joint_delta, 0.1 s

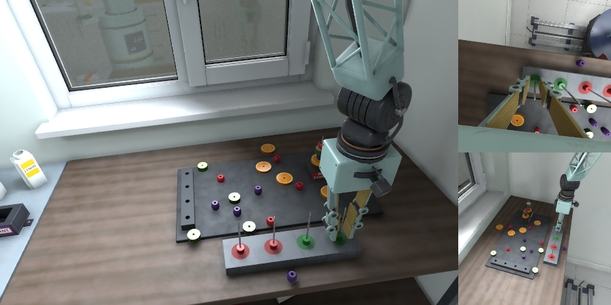R joints 31 53 99 0 28 -63, 721 -417 67, 0 0 -100, -53 85 0, 28. Torso joints 234. Base. Camera 218 -412 659, 69 38 -61, 43 -90 -7

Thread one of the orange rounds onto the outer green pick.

R500473500500529500500
